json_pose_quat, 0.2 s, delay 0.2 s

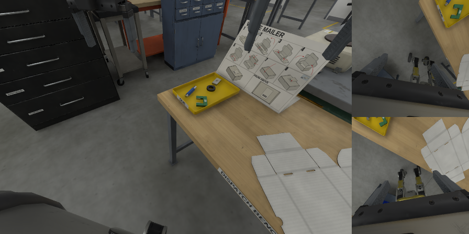R 394 -90 1201, 0 0 -100, 0 -100 0, 110. L 435 277 1149, 0 0 -100, 0 -100 0, 110. Base. Head 16 49. Camera 116 21 1299, 64 18 -75, 27 -96 0
{"right": {"position": [0.394, -0.090, 1.201], "rotation": [0.000, -1.000, 0.000, 0.000], "gripper": 0.110}, "left": {"position": [0.435, 0.277, 1.149], "rotation": [0.000, 1.000, 0.000, 0.000], "gripper": 0.110}, "base": [0.000, 0.000, 0.000], "head": [0.271, 0.850]}

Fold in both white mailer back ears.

{"right": {"position": [0.393, -0.091, 1.201]}, "left": {"position": [0.435, 0.276, 1.149]}, "base": [0.017, -0.002, -0.227]}
